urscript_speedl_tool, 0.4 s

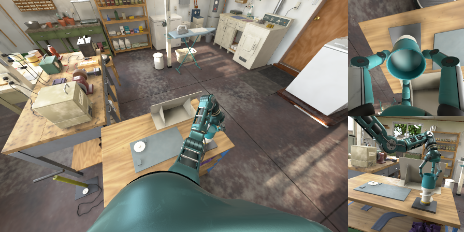R 244 655 423, 0 100 0, -96 0 29, 79, tips 0 -48 152, 42 24 152, -40 23 152. Base. Camera 1713, 0 78 63, 100 0 0

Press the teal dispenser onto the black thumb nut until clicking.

speedl(in_tool([0.000, 0.000, 0.023, 0.00, 0.00, 0.00]), a=5)
rq_move(144)
set_thumb([0.000, 0.000, 0.000])
set_index([-0.002, 0.000, 0.000])
set_middle([0.000, 0.002, 0.000])
set_base([0.000, 0.000, 0.000])
